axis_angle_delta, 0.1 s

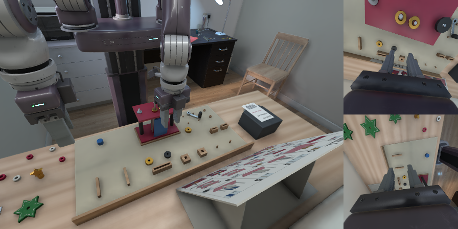R 512 -274 235, 0 0 -100, -100 -2 0, 37. L 482 -2 146, -1 0 -100, -10 100 0, 35. Base. Camera 815 -184 497, -67 37 -65, 44 90 5

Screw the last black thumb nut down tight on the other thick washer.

right position: 0.0 0.0 0.0
left position: 1.2 -0.7 -1.2; rotation: -0.01 -0.01 1.00 22.5
